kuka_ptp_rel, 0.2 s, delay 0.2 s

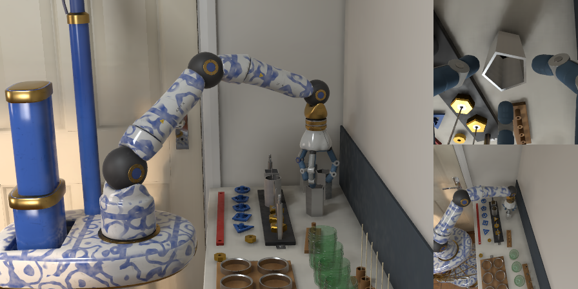R joints -41 44 -27 72 19 69 63, 569 239 108, 0 0 -100, 65 -76 0, 59, tips 0 -38 147, 33 19 147, -33 19 147. Torso joints 464. Base. Camera 326 -1632 720, -2 97 -26, 100 1 -3

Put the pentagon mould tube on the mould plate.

PTP_REL {A1 0.22, A2 1.02, A3 0.15, A4 -0.47, A5 0.24, A6 0.00, A7 0.47}
GRIP(59.5)
